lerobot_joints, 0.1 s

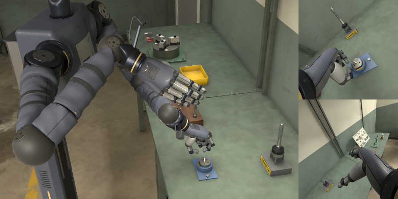R joints 73 70 -45 138 -130 87 -54, 510 -251 506, 63 50 -60, 64 -76 3, 96, tips 15 -12 123, 21 106 124, 4 106 125, -13 107 122, -28 104 102. L joints 30 5 -60 88 -12 -91 78, 520 3 63, 6 2 -100, -92 -38 -7, 5, tips 18 -32 106, 18 -61 108, 7 -43 74, -10 -40 64, -22 -39 58. Torso joints 862. Base. Camera 634 -1154 1023, -21 82 -53, 97 22 -5
{"right_j1.pos": 72.9, "right_j2.pos": 70.1, "right_j3.pos": -45.2, "right_j4.pos": 137.5, "right_j5.pos": -130.3, "right_j6.pos": 86.5, "right_j7.pos": -54.3, "right_grip.pos": 100, "right_thumb_x.pos": 14.9, "right_thumb_y.pos": -12.0, "right_thumb_z.pos": 123.1, "right_index_x.pos": 21.1, "right_index_y.pos": 105.7, "right_index_z.pos": 124.2, "right_middle_x.pos": 3.9, "right_middle_y.pos": 106.3, "right_middle_z.pos": 125.3, "right_ring_x.pos": -12.5, "right_ring_y.pos": 106.7, "right_ring_z.pos": 121.6, "right_little_x.pos": -28.2, "right_little_y.pos": 104.4, "right_little_z.pos": 102.2, "left_j1.pos": 29.7, "left_j2.pos": 4.9, "left_j3.pos": -59.6, "left_j4.pos": 87.8, "left_j5.pos": -12.4, "left_j6.pos": -91.4, "left_j7.pos": 78.4, "left_grip.pos": 5, "left_thumb_x.pos": 17.7, "left_thumb_y.pos": -32.4, "left_thumb_z.pos": 105.9, "left_index_x.pos": 18.4, "left_index_y.pos": -61.4, "left_index_z.pos": 108.0, "left_middle_x.pos": 6.6, "left_middle_y.pos": -43.4, "left_middle_z.pos": 73.5, "left_ring_x.pos": -9.8, "left_ring_y.pos": -40.4, "left_ring_z.pos": 64.0, "left_little_x.pos": -21.5, "left_little_y.pos": -39.0, "left_little_z.pos": 58.0, "t1.pos": 862.3, "forward.pos": 0.0, "left.pos": 0.0, "turn_left.pos": 0.0}

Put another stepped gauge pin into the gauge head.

{"right_j1.pos": 73.0, "right_j2.pos": 70.0, "right_j3.pos": -45.2, "right_j4.pos": 137.6, "right_j5.pos": -130.3, "right_j6.pos": 86.8, "right_j7.pos": -54.2, "right_grip.pos": 100, "right_thumb_x.pos": 14.9, "right_thumb_y.pos": -12.0, "right_thumb_z.pos": 123.1, "right_index_x.pos": 21.1, "right_index_y.pos": 105.6, "right_index_z.pos": 124.3, "right_middle_x.pos": 3.9, "right_middle_y.pos": 106.3, "right_middle_z.pos": 125.3, "right_ring_x.pos": -12.6, "right_ring_y.pos": 106.7, "right_ring_z.pos": 121.6, "right_little_x.pos": -28.2, "right_little_y.pos": 104.3, "right_little_z.pos": 102.2, "left_j1.pos": 25.4, "left_j2.pos": 9.8, "left_j3.pos": -60.0, "left_j4.pos": 98.1, "left_j5.pos": -13.5, "left_j6.pos": -95.6, "left_j7.pos": 78.3, "left_grip.pos": 6, "left_thumb_x.pos": 17.9, "left_thumb_y.pos": -32.3, "left_thumb_z.pos": 106.3, "left_index_x.pos": 18.0, "left_index_y.pos": -60.8, "left_index_z.pos": 107.9, "left_middle_x.pos": 6.6, "left_middle_y.pos": -43.5, "left_middle_z.pos": 73.7, "left_ring_x.pos": -9.8, "left_ring_y.pos": -40.4, "left_ring_z.pos": 65.7, "left_little_x.pos": -21.4, "left_little_y.pos": -39.1, "left_little_z.pos": 58.8, "t1.pos": 862.3, "forward.pos": 0.0, "left.pos": 0.0, "turn_left.pos": 0.0}
